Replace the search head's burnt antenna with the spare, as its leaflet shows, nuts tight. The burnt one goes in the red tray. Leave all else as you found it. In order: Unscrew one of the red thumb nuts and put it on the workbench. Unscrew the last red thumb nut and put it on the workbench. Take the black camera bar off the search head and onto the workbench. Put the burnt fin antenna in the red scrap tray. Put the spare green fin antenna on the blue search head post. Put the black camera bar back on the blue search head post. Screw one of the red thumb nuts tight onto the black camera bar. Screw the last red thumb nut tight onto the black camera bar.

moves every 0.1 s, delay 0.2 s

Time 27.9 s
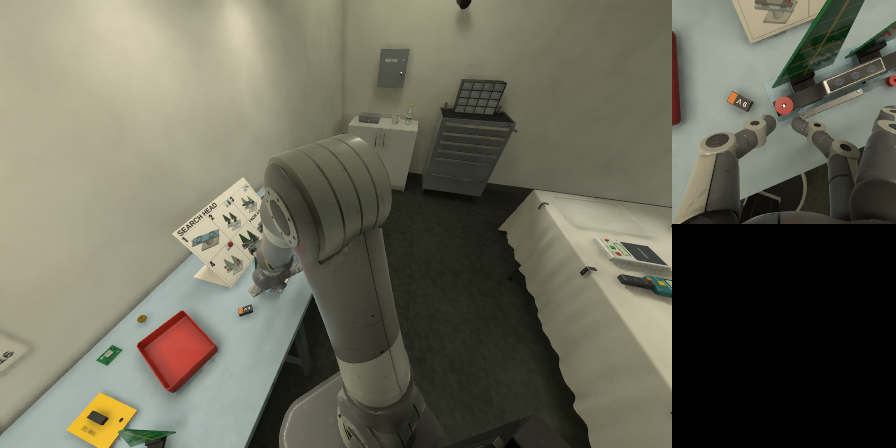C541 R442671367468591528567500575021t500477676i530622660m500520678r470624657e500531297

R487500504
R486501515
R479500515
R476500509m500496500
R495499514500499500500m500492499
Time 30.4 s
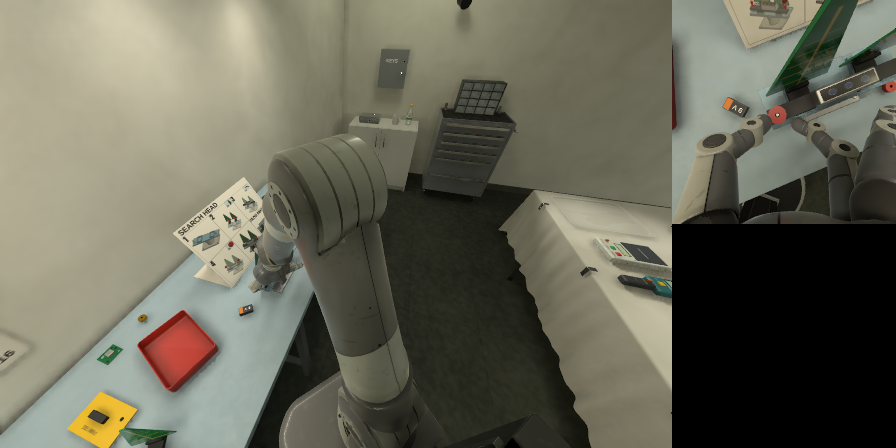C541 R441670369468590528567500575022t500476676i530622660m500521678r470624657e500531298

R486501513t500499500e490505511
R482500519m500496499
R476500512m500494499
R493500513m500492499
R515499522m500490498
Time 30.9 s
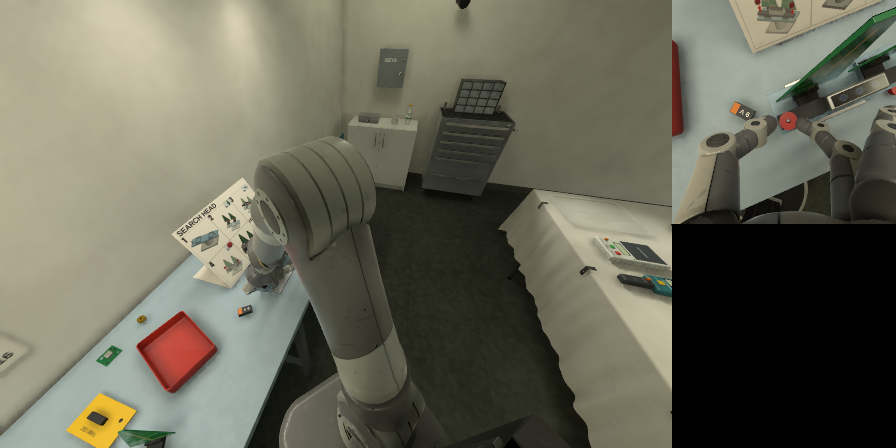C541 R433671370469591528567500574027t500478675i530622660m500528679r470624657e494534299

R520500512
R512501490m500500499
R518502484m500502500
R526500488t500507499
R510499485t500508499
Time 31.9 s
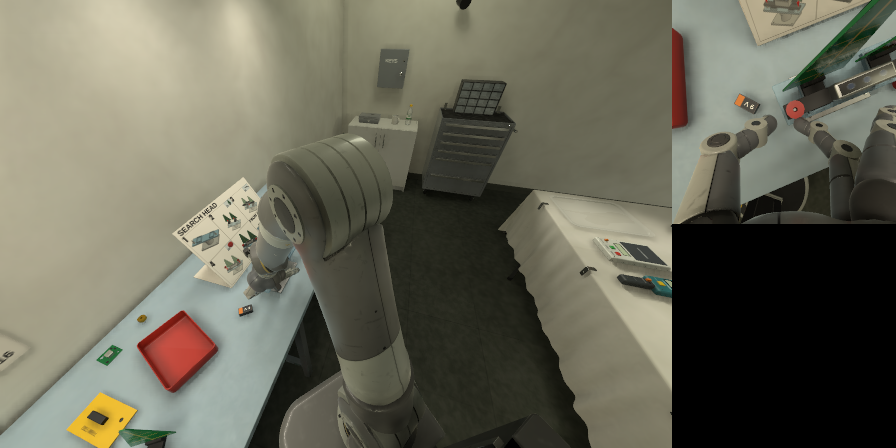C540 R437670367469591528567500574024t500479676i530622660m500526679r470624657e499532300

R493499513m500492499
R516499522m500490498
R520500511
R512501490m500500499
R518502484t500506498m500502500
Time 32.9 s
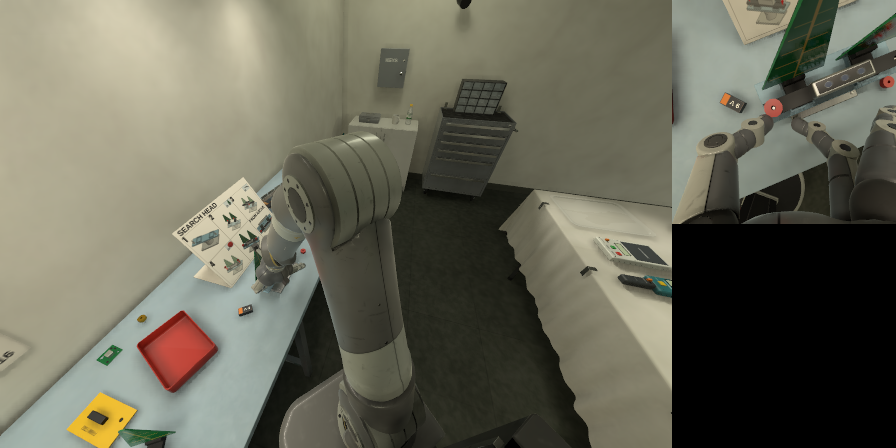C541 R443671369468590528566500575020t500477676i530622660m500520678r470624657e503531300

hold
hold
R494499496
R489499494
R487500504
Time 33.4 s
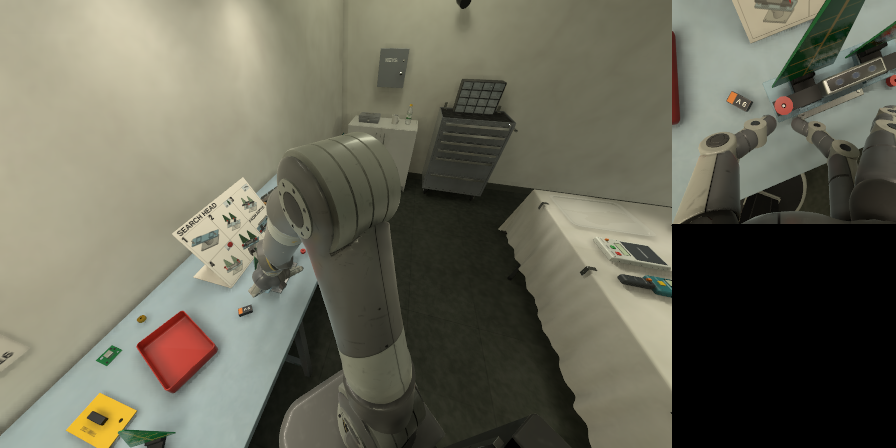C541 R441671367468591528567500575020t500477676i530622660m500520678r470624657e502531299

R485501515
R479500515
R477499509
R496499514m500492499
R517499522m500490498
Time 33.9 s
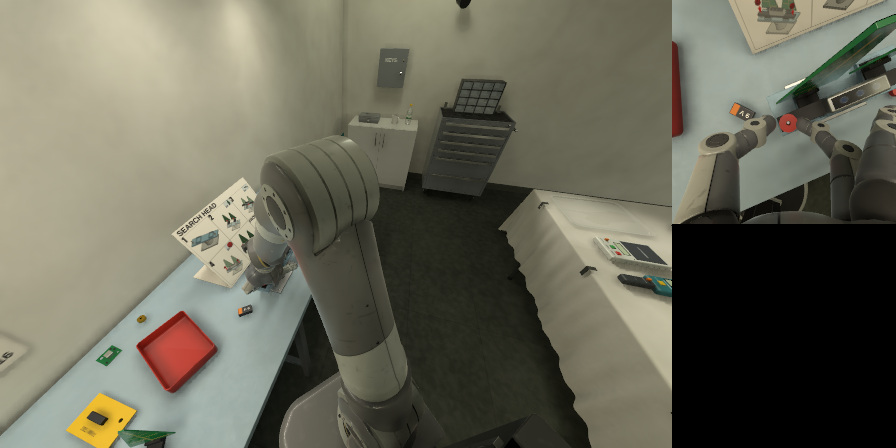C541 R433671371469591528567500574028t500477676i530622660m500528679r470624657e496533301

R519500509m500495499
R512501489m500499500
R519501484t500506498m500502500
R525500489t500507498
R507499484t500509498
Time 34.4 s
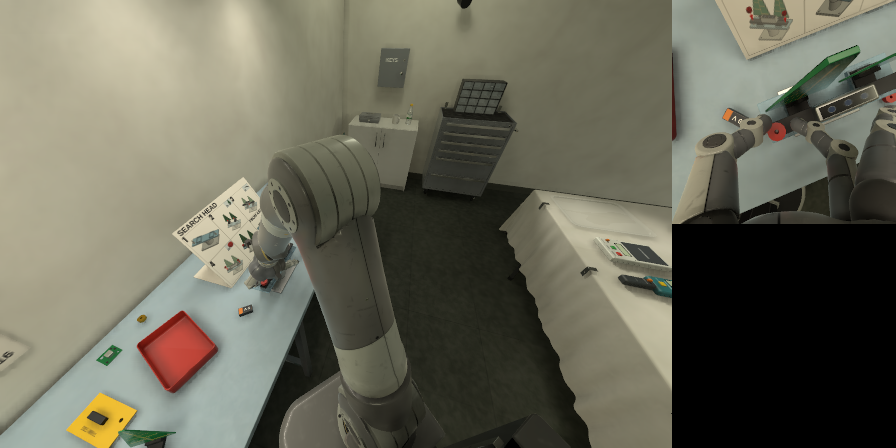C540 R439671373468591528566500575025t500472677i530622660m500519678r470624657e502532303

R483499477t500509498e495498489
R478501492t500503499e491502501
R486502514t500499500
R481500518m500496500
R477499511
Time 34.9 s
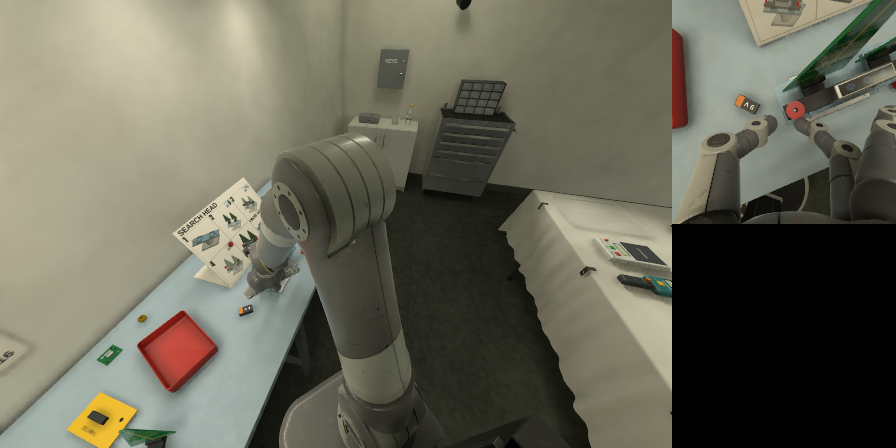C540 R437671367469591528567500574022t500479675i530622660m500525678r470624657e500532302

R495499514m500491499
R517499522m500490498
R519500510m500495499
R512501489t500501500m500500499
R519502484t500506499m500502500
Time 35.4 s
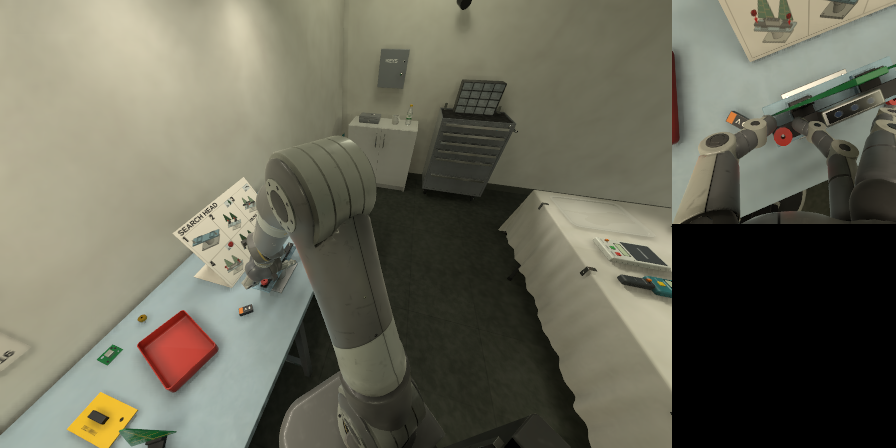C541 R436670376468591528566500575023t500473677i530622660m500519678r470624657e500534305

R526500488t500507498
R509499484t500508498
R484500477t500508498e494498488
R478501491t500503499e489502499
R486501514t500499500e490505511
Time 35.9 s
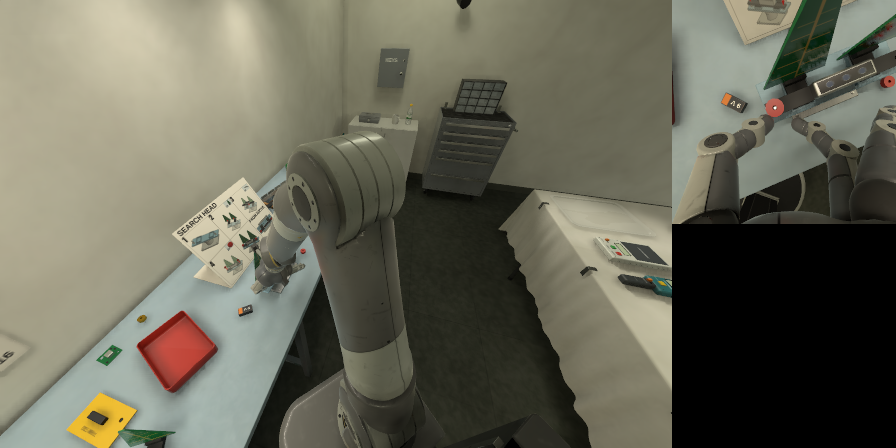C541 R440670367468590528566500575020t500477676i530622660m500521678r470624657e503531300

R482499519
R474499513
R492500514m500493499
R516499522m500491498
R521499512
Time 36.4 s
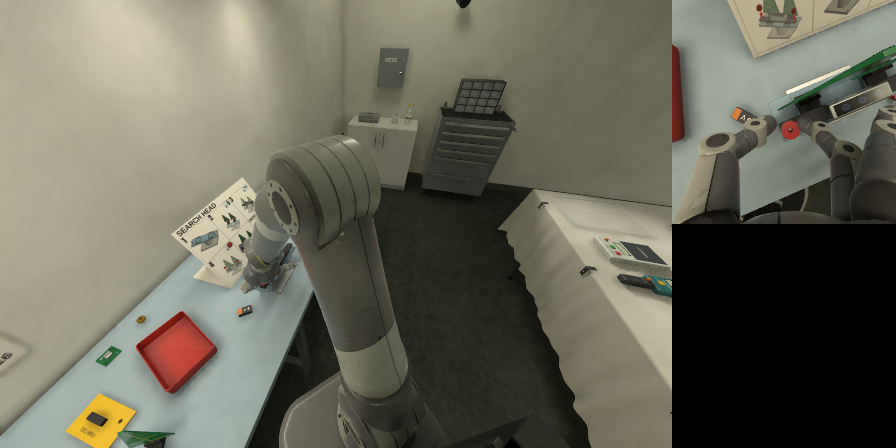C541 R432671371469591528566500575026t500477675i530622660m500527680r470624657e499534304

R512501490m500499499
R518502484t500506499m500501500
R526500488t500507498
R510499485t500508498
R485500477t500509497
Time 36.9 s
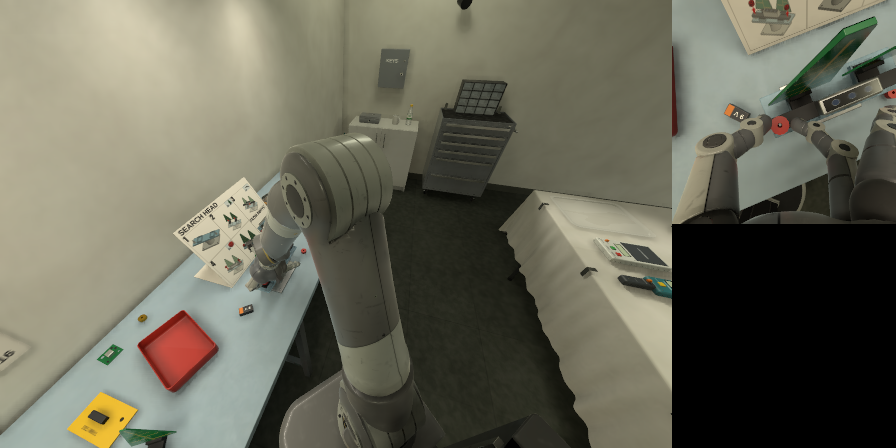C540 R441671372468591528566500575026t500471677i530622660m500520678r470624657e506532304

R478501489t500503499e489501497
R485501512t500499500
R483499520t500498501
R474499513t500494501m500501500
R489501504t500493501m500500499
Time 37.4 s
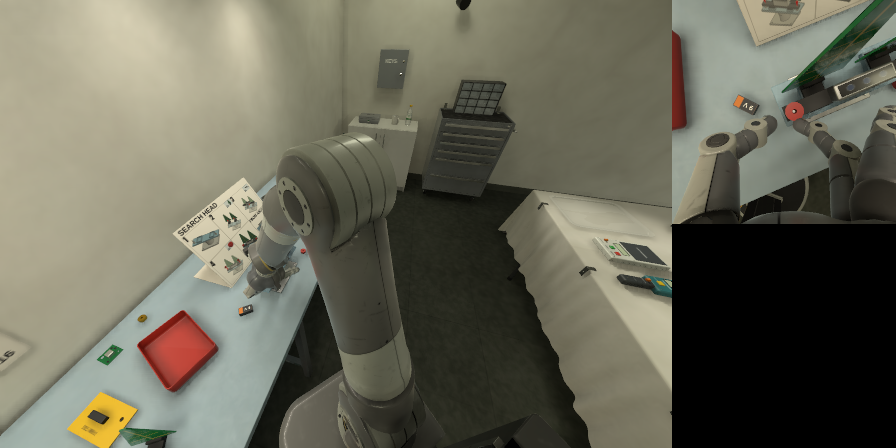C541 R436670369469591529567500574024t500478675i530622660m500525679r470624657e499533303

R511500505
R516500507m500500499
hold
hold
hold
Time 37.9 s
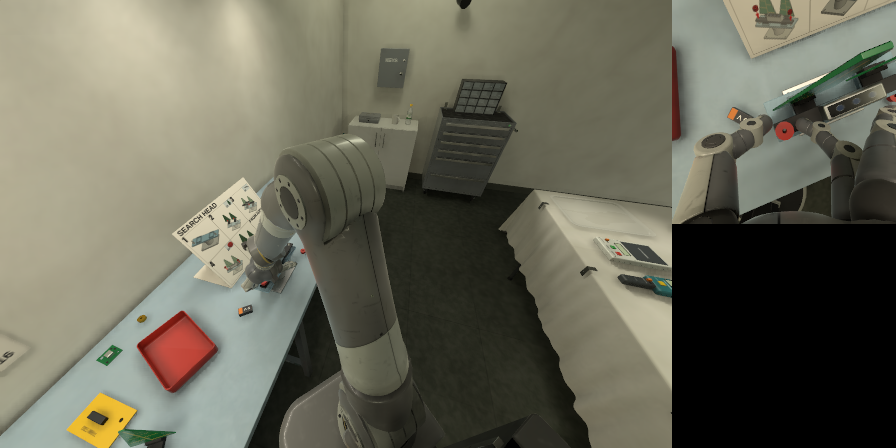C541 R435671373468591528567500575032t500472676i530622660m500527678r470624657e501533305

hold
hold
R501501498500505499500
R502501497501510499500
R501500497502512499500e484499484
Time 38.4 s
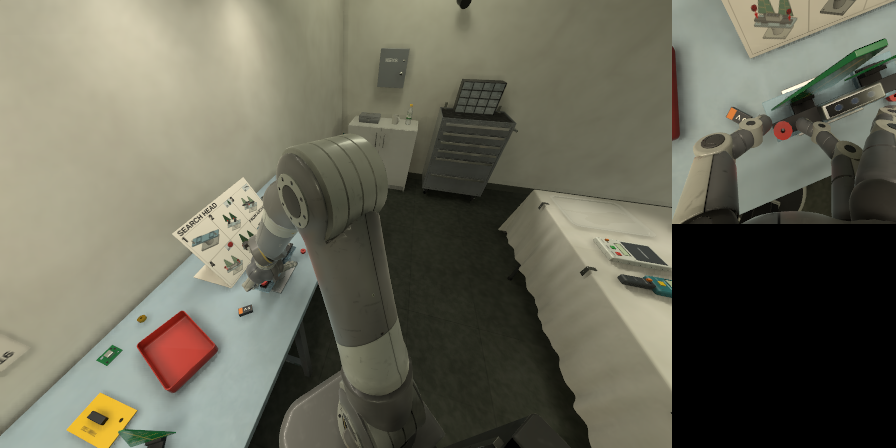C541 R436671373470591529569500573032t500471676i530622660m500527678r470624657e500533304

R501499498502512498500
R502500498501512498500
R501500497501512498500e484502484
R501500498501516498500
R500500500501521499500e479505485
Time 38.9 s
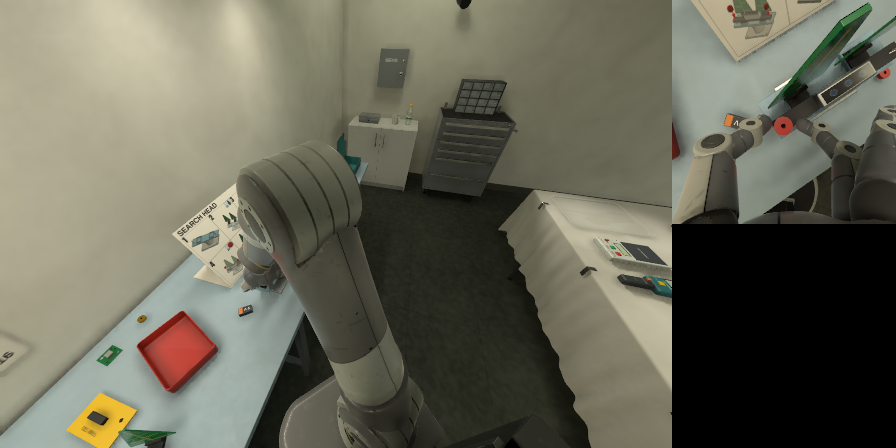C541 R437671371479591536582497557033t500471676i530622660m500527678r470624657e491533295

R497500500501521500500t500504500i500503497m500497500
R499500501500514500500t500506500m500495500
hold
R501500500501500500500t500505500m500495500
R501500499501498500500t500501500m500499500
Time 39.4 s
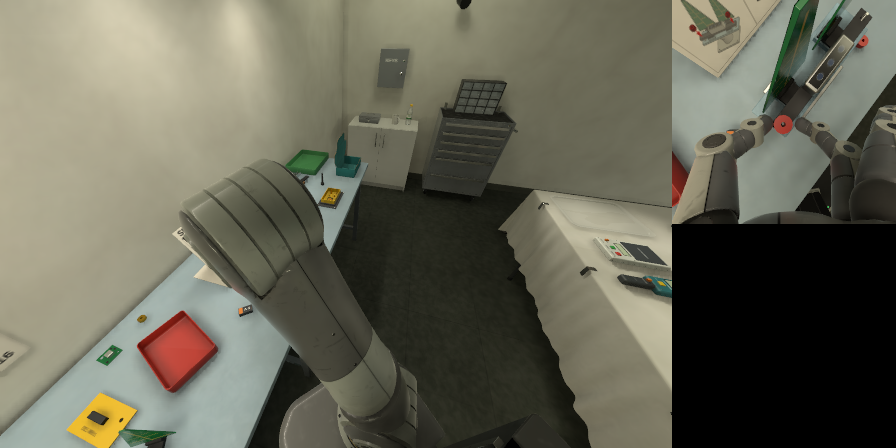C541 R437671371491591541595496530026t500475676i530621660m500524678r470624657e484535290

R501500500500491500500t500504499i500503497m500497499r500499502
R502500501500483500500t500507497i500499500m500492497r500496504
R502500501500479500500t500510496i500496503m500487495r500493506e519495514
R502500501500480500500i500494505r500493506
R502500501500483500500t500510497i500495504m500488496r500492506
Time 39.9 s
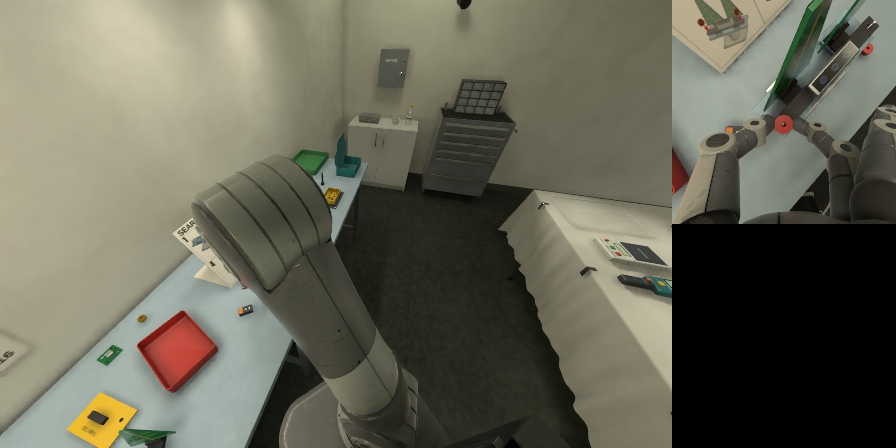C541 R437671371482590539586495550020t500477676i530616665m500520677r470621660e489534293

R502499501499485500500i500496502r500492506e518498513
R502499501499485500500i500497502r500492506
R502500501500485500500i500497502r500492505
R502500501500485500500i500494503r500492505
R502500501500485500500i500496502r500493504e518501515
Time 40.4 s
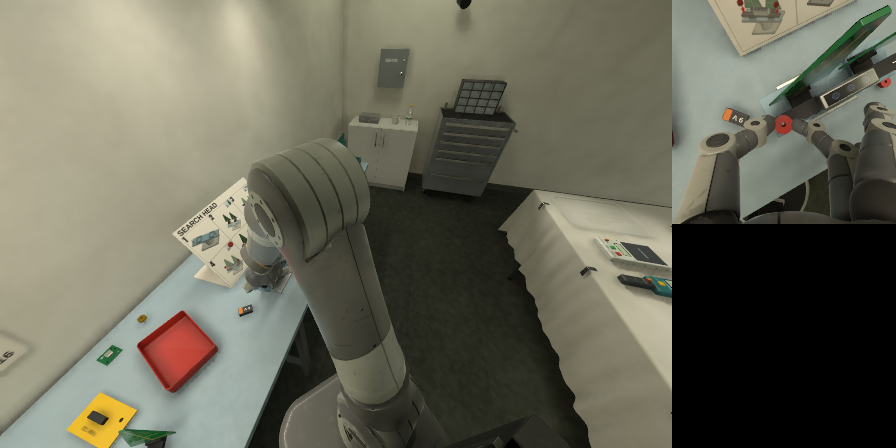C541 R437671371472591532567495574019t500477676i530609669m500519677r470609669e499533302

R502500501499485500500i500497502r500493504
R501500501499485500500i500495503r500494503e516502515
R501500502499485501500
R501500501500490501500i500498501r500496502e510502510
Ri500499500r500496501
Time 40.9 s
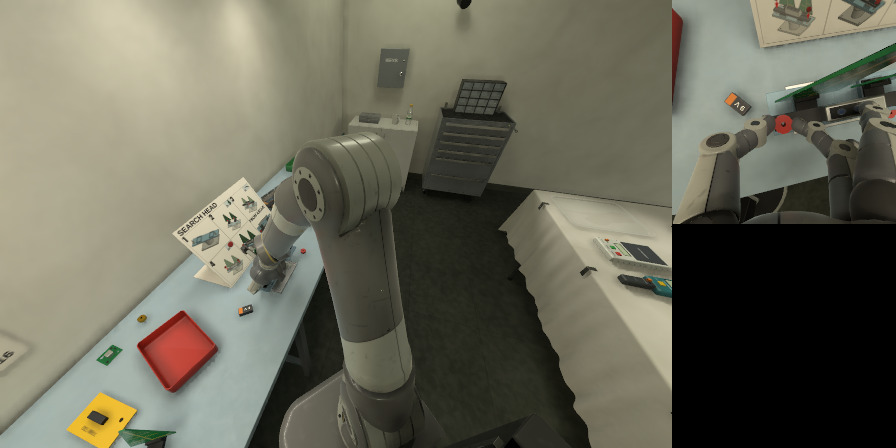C541 R437671372464591522543495590019t500477676i530601674m500519677r470599674e508534310

R501499500500499500500
hold
Rt500510496i500497501r500499501
R500498501
R500496501i500496501
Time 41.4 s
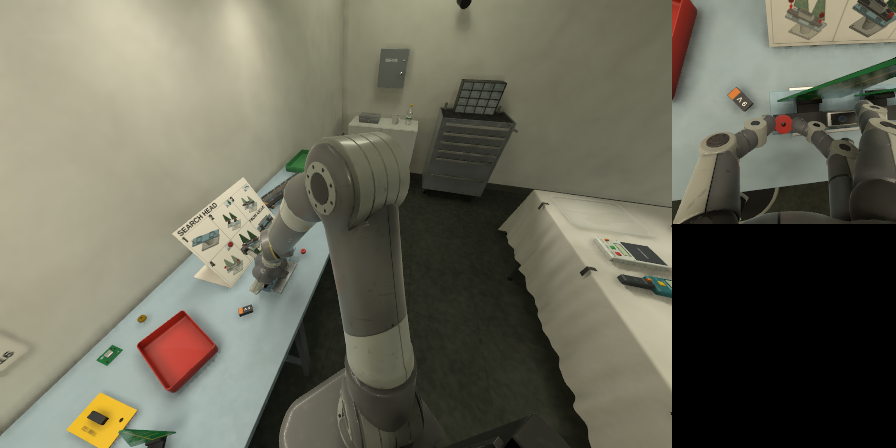C541 R437671372463591521540495591019t500477676i530600674m500519677r470595676e508534310

R501496500
hold
hold
hold
R500498500
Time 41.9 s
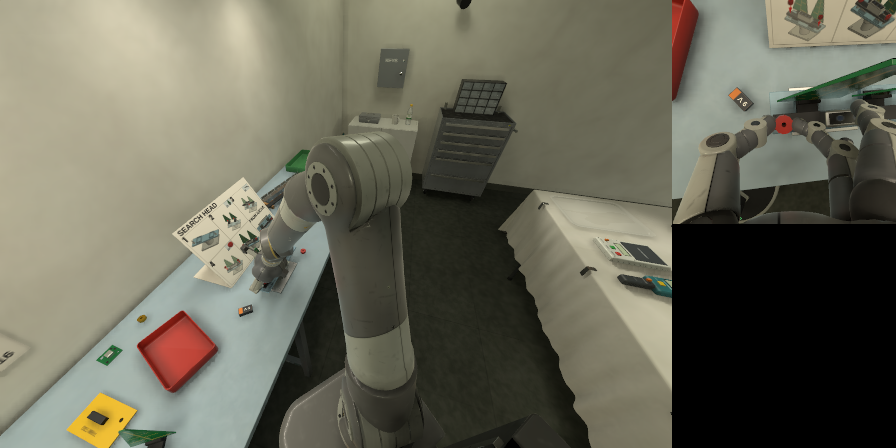C541 R437670372463591521540495591019t500478676i530595676m500520677r470594677e509533309

R501495500
R505491498500502500500
R508489495500505500500
R505493490500507500500
R500500485500508500500
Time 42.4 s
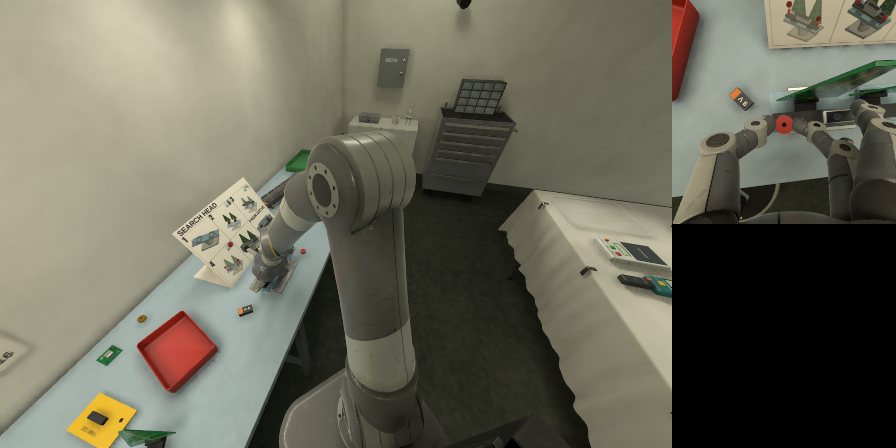C541 R439667371464591522543495590019t500478675i530595676m500520677r470594677e510532305

R498503483500509500500
R498503483500509500500
R498503483500509500500
R497503485500508499500
R496503488500507499500
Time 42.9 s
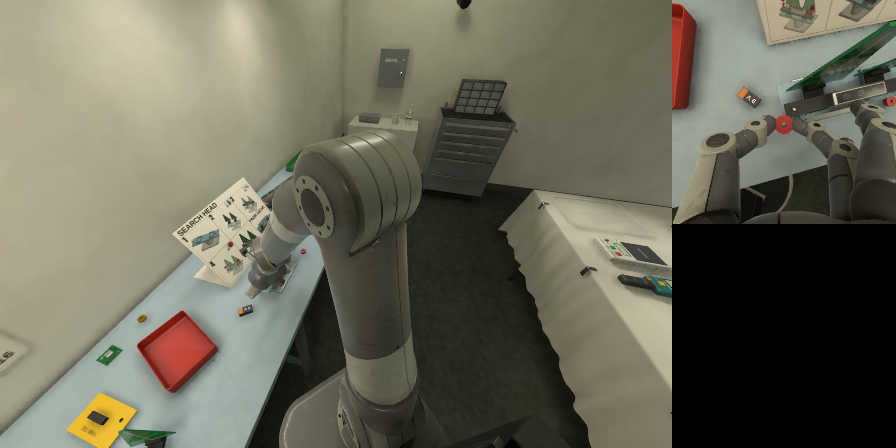C541 R439667362468590528558495581019t500478675i530595676m500520677r470594677e506530296

R497504488500506500500
R498504488500506500500
R497503488500506500500
R497503488500506500500
R497504489500507500500
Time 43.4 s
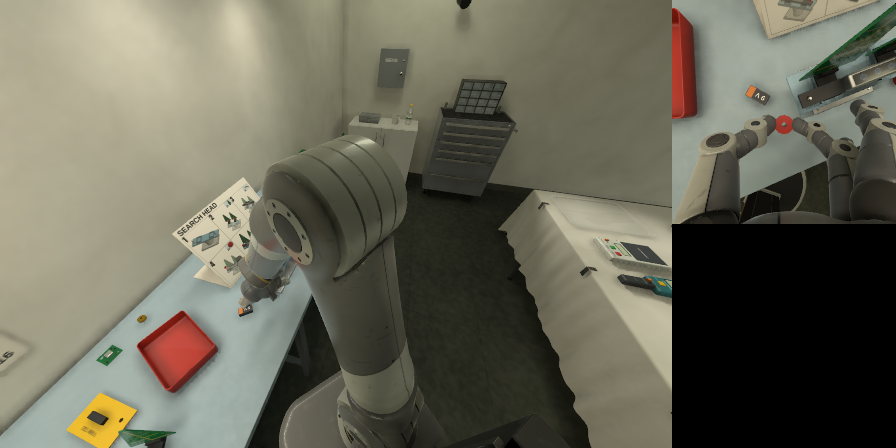C541 R437669356472591532567495574019t500478675i530595676m500520677r470594677e501529289

R496509490500508500500
R495517493500509500500
R494522495500510500500
R494525496500511500500
R493533499501513500500
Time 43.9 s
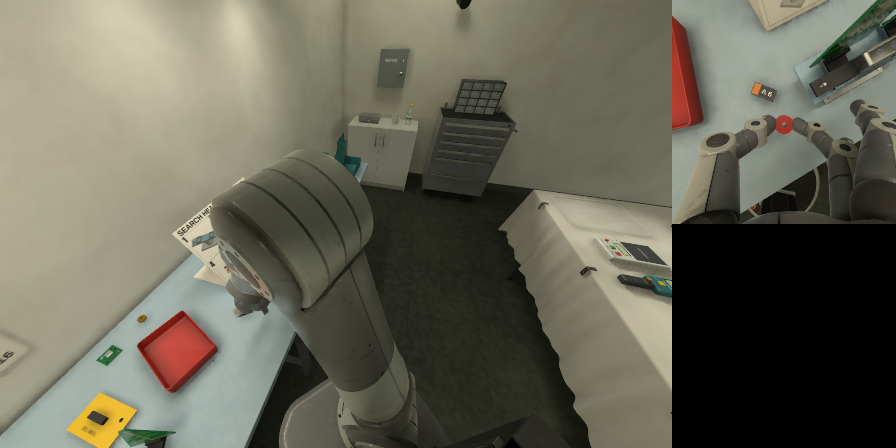C541 R435675351477591535578496563019t500478675i530595676m500520677r470594677e488532283

R493537501501513500500
R495530501500508500500
R498519501500504500500
R501508500
hold
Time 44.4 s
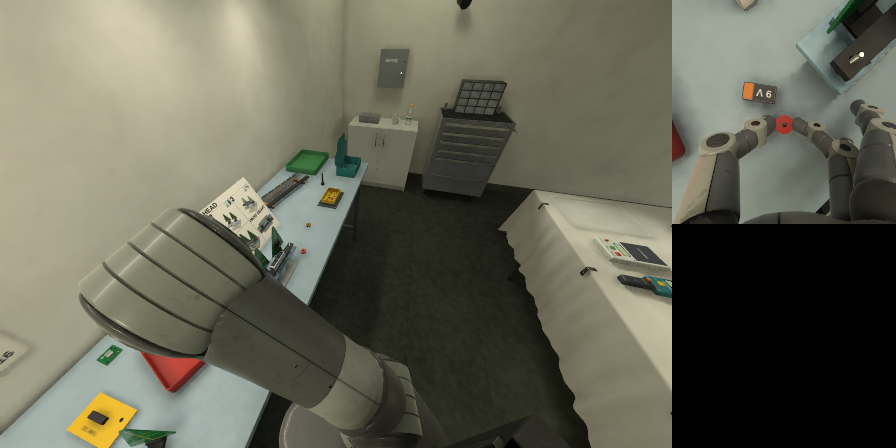C541 R432692350485591540589495545019t500478675i530595676m500520677r470595676e466544280

R501502500t500508497i500500501m500486495r500499500
hold
Rt500505499i500499500m500491497r500499500
Rt500501500i500499500m500498500r500500501
Rt500499500i500500499m500501500
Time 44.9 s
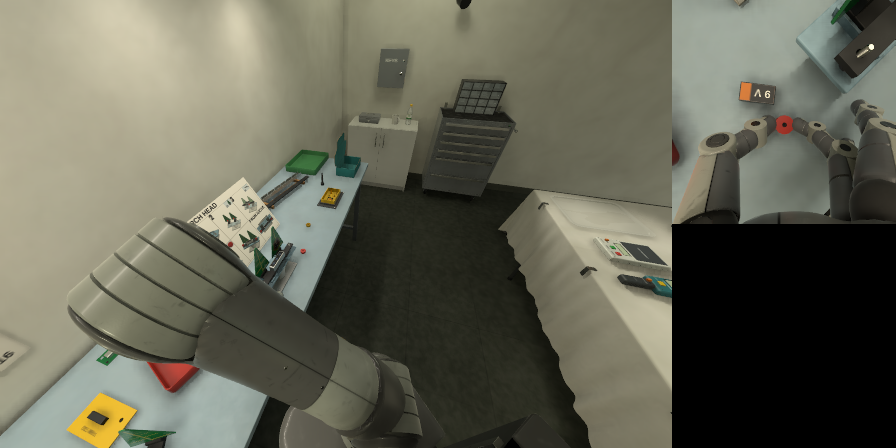C541 R432692350485590540589495545019t500478675i530595676m500520677r470596676e466544280

Rt500498500m500502500
Rt500496500m500503499
Rt500493500i500504498m500504499r500502499
Rt500491501i500517492m500505500r500512493
Rt500491501i500518490r500522485
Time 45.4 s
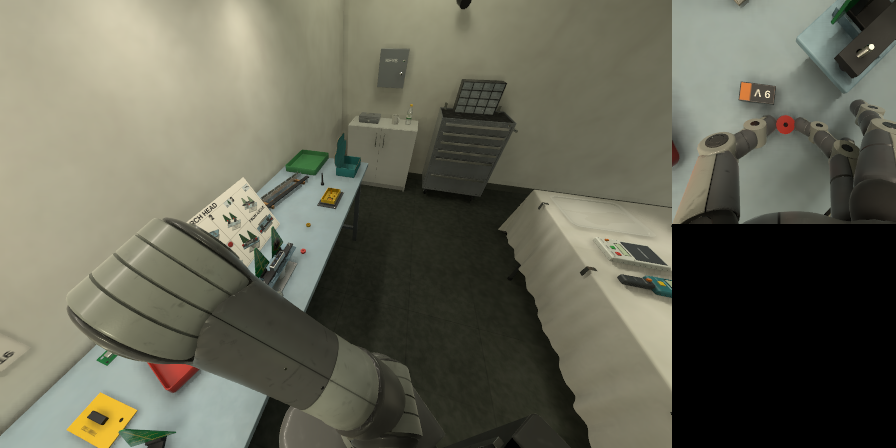C541 R432692350485590540589495545024t500477675i530595676m500524678r470596677e466544280

Rt500491502i500520488r500522485
Rt500491502i500514489r500517487
Rt500491502i500510492r500509494
Ri500505496r500505496
R500498499t500493502i500503497
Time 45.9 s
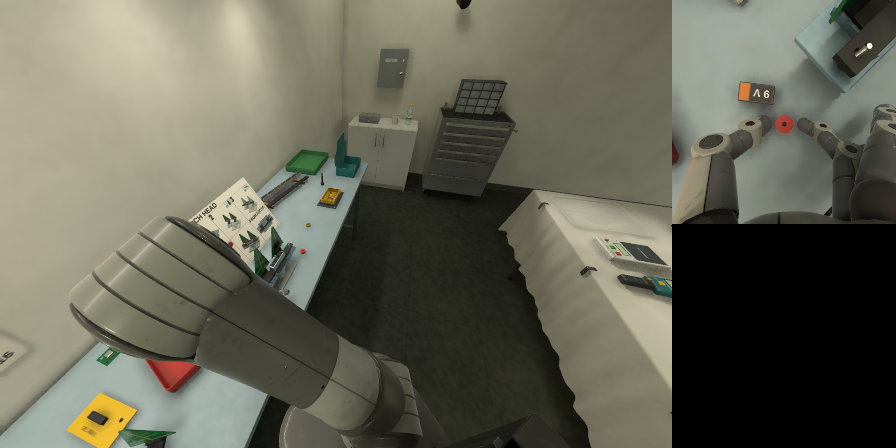C541 R432692350484590540589495545035t500471675i530619662m500528678r470621660e466544280

R501489499500499499500i500504496r500501499
R503478500500497500500t500500501
R507465500500494500500t500504499
R511462501500491500500t500497499m500508500
R510474507500491500500t500490499m500514500
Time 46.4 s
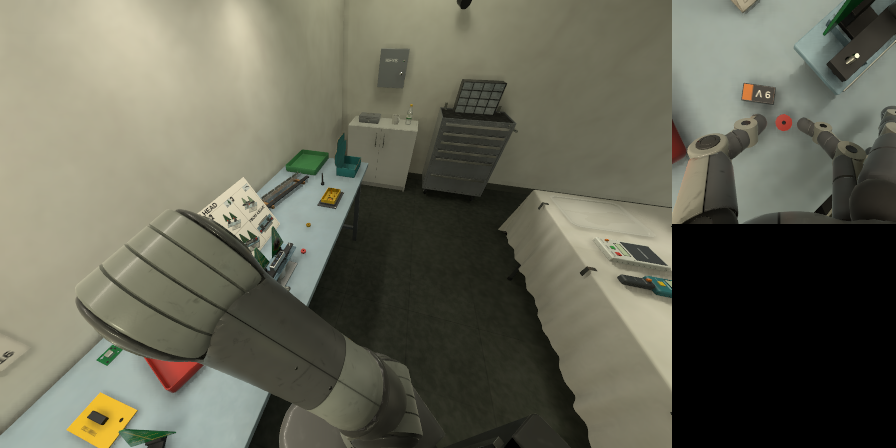C541 R433685350483590539587495548041t500465677i530624657m500529678r470624657e477537279

R508486514500493500500
R505491517500493500500
R505490516500493500500
R506491516500494500500t500493500m500506500
R506494516500494500500t500486500m500514500
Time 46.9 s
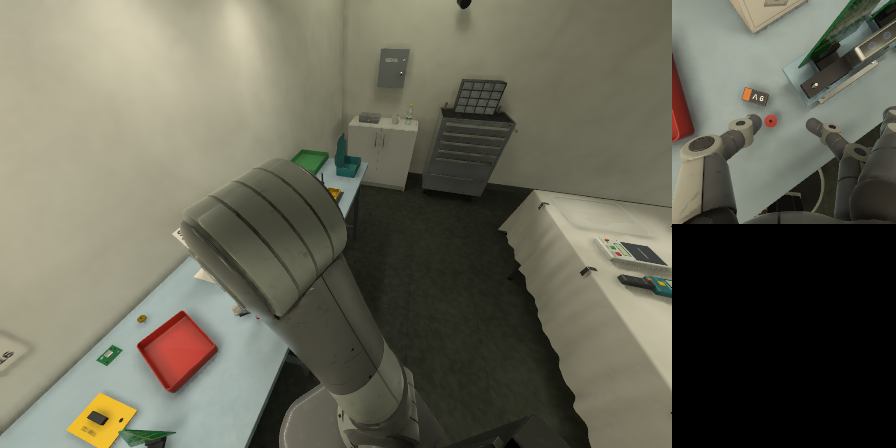C541 R438674356477590536579495561062t500456676i530624657m500542678r470624657e493531287

R505496517500494501500t500482500m500517500
R505496518500495501500m500513500e512500516
R505496518500495500500t500492500e510501514
R504496516499494500500e510501514
R505496518499494500500t500496500m500504500
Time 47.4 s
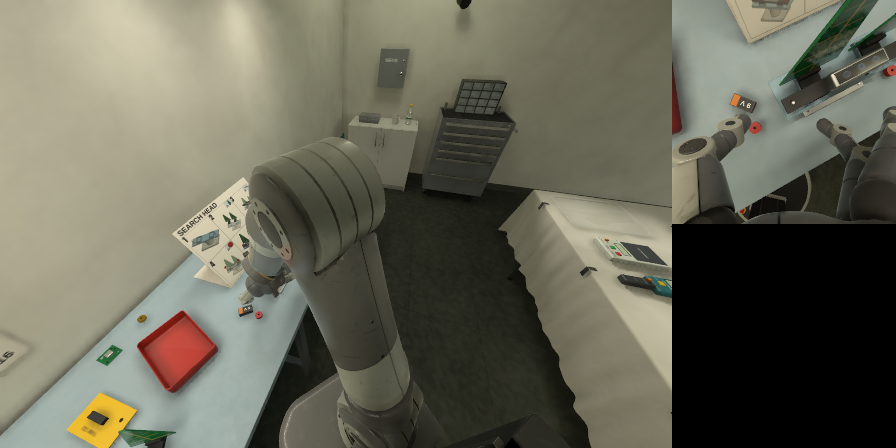C541 R440671365473590534572495570097t500439676i530624657m500559678r470624657e499531296

R507496521500493501500
R507495523500492501500e513503517
R507495525500492501500e510503516
R506495525500492501500e508504516
R509494531500489500500e509505519
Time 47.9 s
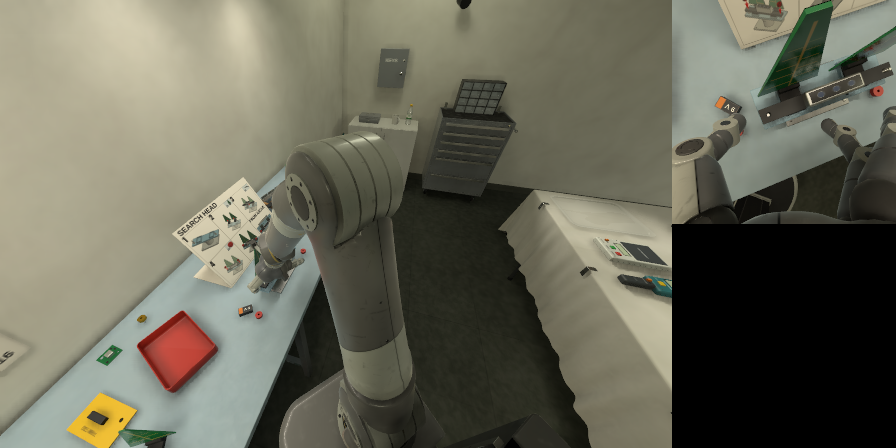C541 R443668377468590529562496579105t500435676i530624657m500563678r470624657e505532305

R512492540500486500500
R508494539500487501500
R497501526500491501500
R490508512500495500500
R493515503
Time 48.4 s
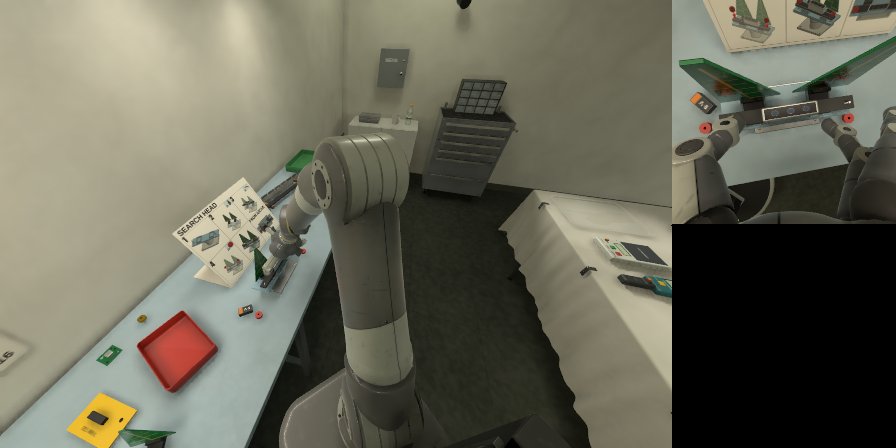C541 R447665395462590521544497590105t500435676i530624657m500563678r470624657e510537317

R499515500t500510500m500492500
R501508500t500514500m500488500
Rm500488500
Rm500495500
Rt500495500
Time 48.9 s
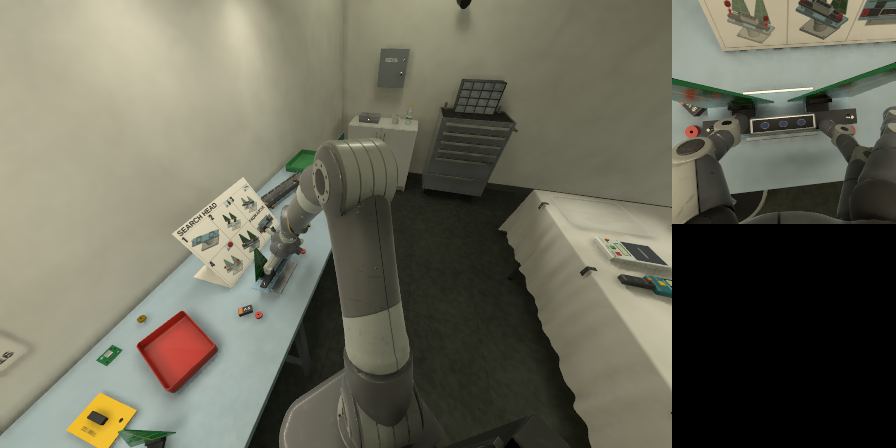C541 R445671397461590520541497591089t500442676i530624657m500555678r470624657e509540322

Rt500499500i500496503m500491500r500497503
Rt500504500i500493506m500485499r500493506
Rt500508500i500492506m500486499r500493506
Rt500512499i500492506m500484498r500492506
Ri500492506r500492506
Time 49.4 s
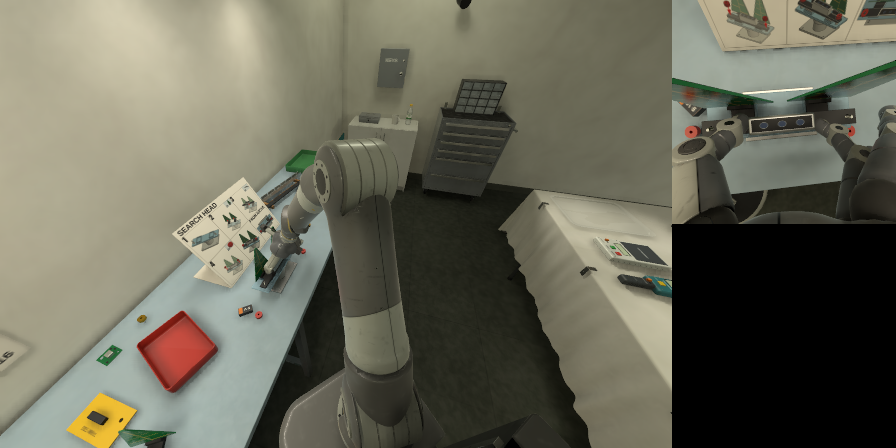C541 R445671397461590520541497591086t500441676i530617663m500551678r470618663e509540322

Rt500512500i500492505r500492506
Rt500510500i500492505r500492505
Ri500492505r500492505
R500495500i500492504r500492505
R500485500i500492504r500492504
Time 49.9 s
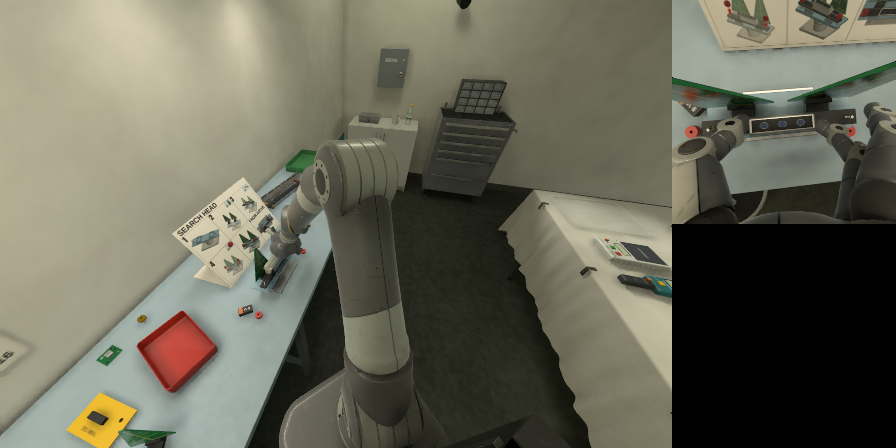C541 R445671397461590520541497591086t500442676i530606670m500551678r470607670e509540322

R507483498t500511500i500493504
R520494494
R532505491i500495503r500495502
R538511490501499500500
R534518490
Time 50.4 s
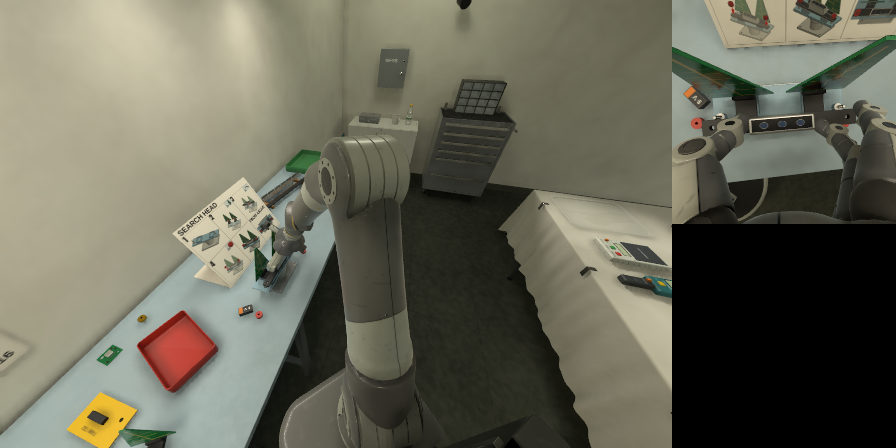C541 R453667394462590520541497591085t500442676i530597675m500551678r470598675e513536317

R522529493500500500500
R511537497
R504539499
R501533499
R500522500
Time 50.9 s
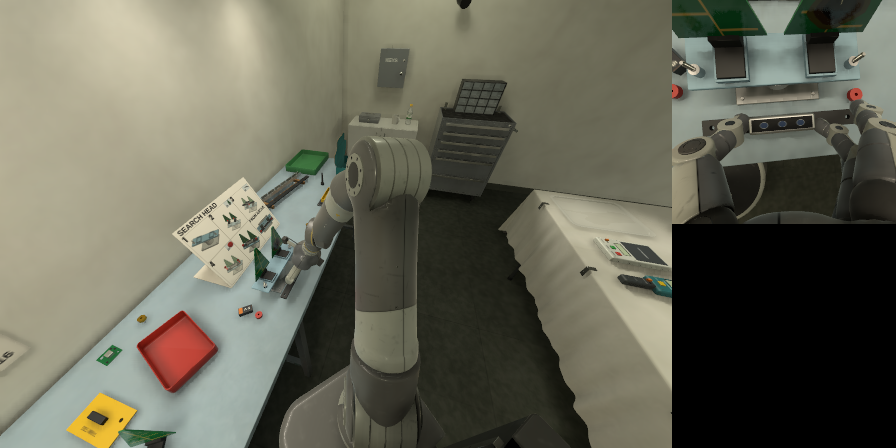C541 R464686391461590521541496591085t500442676i530595676m500551678r470595676e522542327

R500512500
R500505500
hold
hold
Rt500506500m500491499
